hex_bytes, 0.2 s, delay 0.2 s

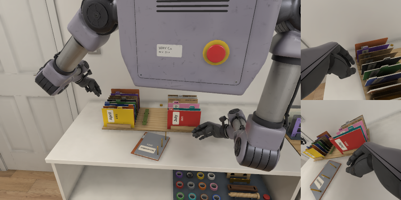R 210 608 804, -88 47 3, 11 15 98, 4, tips 15 37 125, 21 57 125, 5 57 125, -12 57 122, -30 58 110. L -318 512 1078, 45 89 -3, 5 -6 -100, 9, tips 15 -35 124, 22 -59 125, 5 -59 125, -11 -40 66, -27 -38 59. Base. Camera 690, -1 46 89, 100 2 0

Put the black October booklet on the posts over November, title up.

800800800800800800F428008008008008008008008008008008008008008008008237DC8B58057A6874E8A800800800800800800800800800800800800800800800800800800
